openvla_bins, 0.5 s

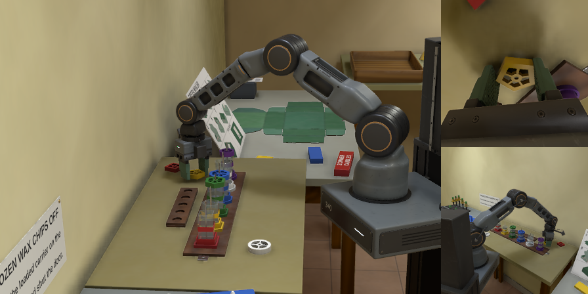R -76 74 2146, 3 95 31, 84 -19 51, 50. Base. Camera 758, -3 -95 -31

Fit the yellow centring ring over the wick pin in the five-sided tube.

129 69 86 129 108 121 110 128 128 128
